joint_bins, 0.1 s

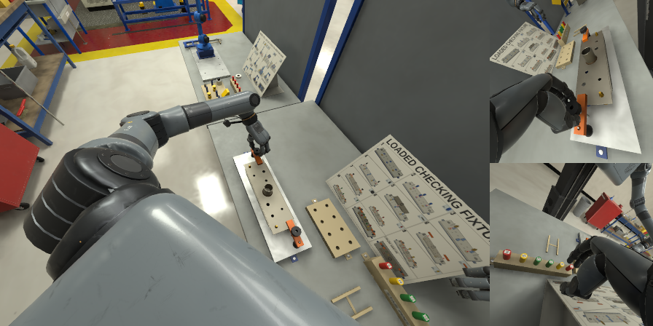R joints 6 77 -11 97 112 -99 -107, 397 -432 209, -1 0 -100, -50 86 0, 42, tips 17 17 123, 26 76 125, 6 76 124, -13 40 66. L joints 33 54 -40 82 99 -73 -80, 537 259 105, 0 1 -100, 11 99 1, 24, tips 17 -27 123, 26 -69 125, 6 -66 123, -14 -43 57. Torso joints 835. Base. Camera 109 39 727, 46 31 -83, 56 -83 0

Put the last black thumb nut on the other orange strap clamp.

128 128 128 128 128 128 128 112 128 128 128 128 128 128 128 128 128 128 128 128 128 127 128 127 128 129 128 23 128 128 128 128 128 128 128 128 128 128 128 128 128 128 128 128
